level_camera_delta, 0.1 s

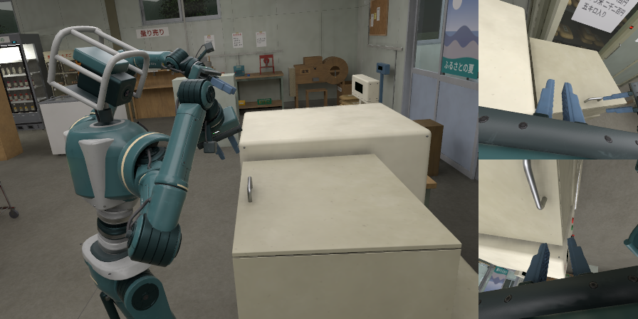R -49 271 852, 23 79 57, -94 33 -7, 30. L -40 153 1092, 78 45 -43, -38 -19 -90, 14. Camera 1589, -3 33 94, 100 8 0

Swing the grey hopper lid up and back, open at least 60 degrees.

R514514455494511497500 L507511470500506495500
